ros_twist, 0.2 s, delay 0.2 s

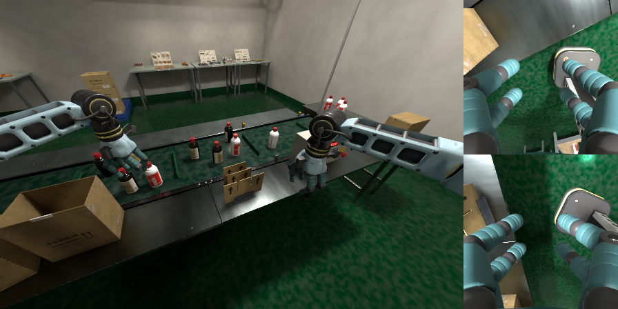R 495 -199 1105, 0 0 -100, -93 -36 0, 36, tips 19 -26 131, 19 26 131, -19 26 131, -19 -26 131. L 465 366 1146, 0 0 -100, 0 -100 0, 44, tips 19 30 131, 19 -30 131, -19 -30 131, -19 30 131. Base. Head 5 39. Camera 132 5 1506, 78 7 -63, 9 -100 0

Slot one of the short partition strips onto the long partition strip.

right_twist: {linear: {x: 0.003, y: 0.003, z: -0.001}, angular: {x: 0.00, y: 0.00, z: 0.00}}
right_gripper: {position: 0.036}
right_thumb: {thumb_x: 0.000, thumb_y: 0.000, thumb_z: 0.000}
right_index: {index_x: 0.000, index_y: 0.000, index_z: 0.000}
right_middle: {middle_x: 0.000, middle_y: 0.000, middle_z: 0.000}
right_ring: {ring_x: 0.000, ring_y: 0.000, ring_z: 0.000}
left_twist: {linear: {x: 0.003, y: 0.003, z: -0.002}, angular: {x: 0.00, y: 0.00, z: 0.00}}
left_gripper: {position: 0.044}
left_thumb: {thumb_x: 0.000, thumb_y: 0.000, thumb_z: 0.000}
left_index: {index_x: 0.000, index_y: 0.000, index_z: 0.000}
left_middle: {middle_x: 0.000, middle_y: 0.000, middle_z: 0.000}
left_ring: {ring_x: 0.000, ring_y: 0.000, ring_z: 0.000}
cmd_vel: {linear: {x: 0.206, y: 0.075}, angular: {z: 0.10}}
head: {pan: 0.00, tilt: 0.00}
